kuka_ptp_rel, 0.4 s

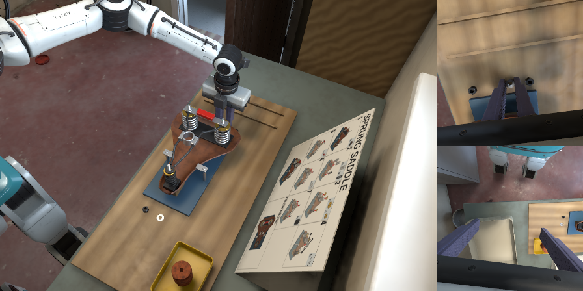R joints 130 14 -91 94 -51 96 -98, 342 -7 389, 0 0 -100, 0 100 0, 128. L joints 51 83 -70 65 94 -72 -99, 358 661 28, 0 0 -100, 98 18 0, 18. Torso joints 383. Base. Camera 746 100 870, -34 47 -81, 79 61 2

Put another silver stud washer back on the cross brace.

L: PTP_REL {A1 5.44, A2 3.59, A3 5.40, A4 4.77, A5 -2.90, A6 -10.61, A7 2.16}
L: GRIP(11.8)
